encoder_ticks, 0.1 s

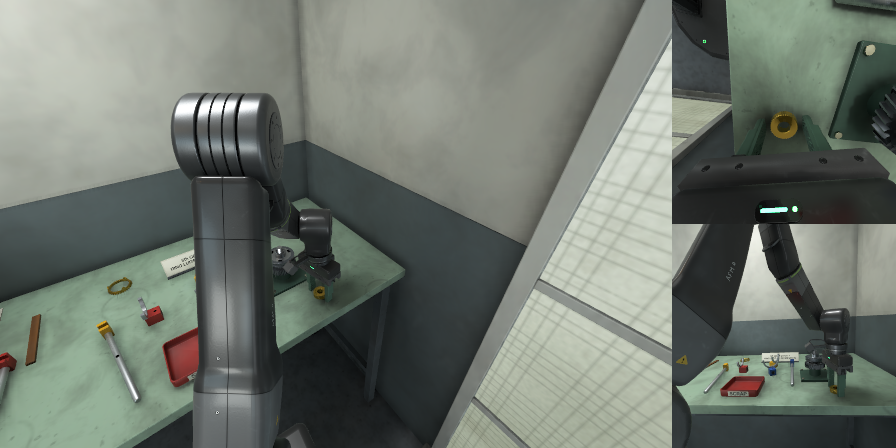R joints 33 37 95 0 48 -141, 404 -304 863, 0 0 -100, 95 30 0, 52. Torso joints 409. Base. Camera -94 -48 1469, 70 -44 -56, -53 -85 0
2427,2467,3127,2048,2599,449,52,409,0,0,2048

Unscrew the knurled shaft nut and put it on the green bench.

2426,2463,3126,2047,2605,450,52,409,0,0,2048
